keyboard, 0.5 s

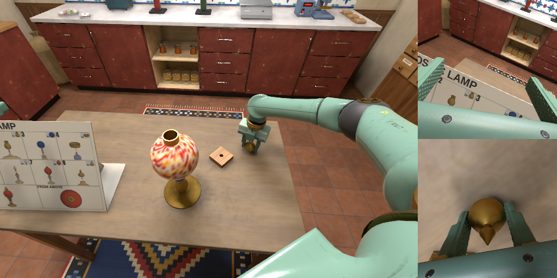R 172 594 506, 0 100 0, 87 0 -49, 45. L -524 261 318, -28 25 93, 96 -1 29, 110. Base. Camera 618, 0 74 68, 100 0 0

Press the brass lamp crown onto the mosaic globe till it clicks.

R> a5 r94 s44 x6
